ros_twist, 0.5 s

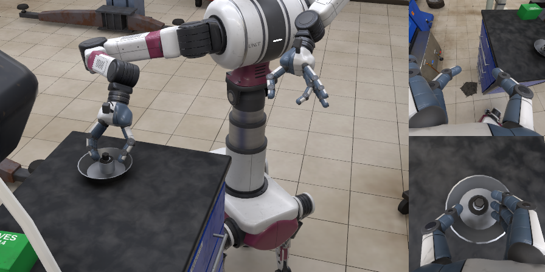R 264 -620 50, 49 -44 -75, -60 -79 8, 53, tips 0 -36 144, 23 34 146, 0 34 149, -23 36 147. L 455 -177 207, 50 -68 -54, -81 -58 -2, 59, tips 0 39 145, 23 -102 129, 0 -38 146, -23 -102 129. Camera 1372 -939 824, -74 41 -54, 49 87 0

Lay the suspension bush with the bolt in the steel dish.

right_twist: {linear: {x: -0.029, y: 0.028, z: 0.150}, angular: {x: 0.00, y: 0.00, z: 0.00}}
right_gripper: {position: 0.055}
right_thumb: {thumb_x: 0.000, thumb_y: 0.000, thumb_z: 0.000}
right_index: {index_x: 0.000, index_y: 0.000, index_z: 0.000}
right_middle: {middle_x: 0.000, middle_y: 0.002, middle_z: -0.002}
right_ring: {ring_x: 0.000, ring_y: -0.002, ring_z: -0.002}
left_twist: {linear: {x: 0.000, y: 0.000, z: 0.000}, angular: {x: 0.00, y: 0.00, z: 0.00}}
left_gripper: {position: 0.060}
left_thumb: {thumb_x: 0.000, thumb_y: 0.000, thumb_z: 0.000}
left_index: {index_x: 0.000, index_y: 0.000, index_z: 0.000}
left_middle: {middle_x: 0.000, middle_y: 0.000, middle_z: 0.000}
left_ring: {ring_x: 0.000, ring_y: 0.000, ring_z: 0.000}
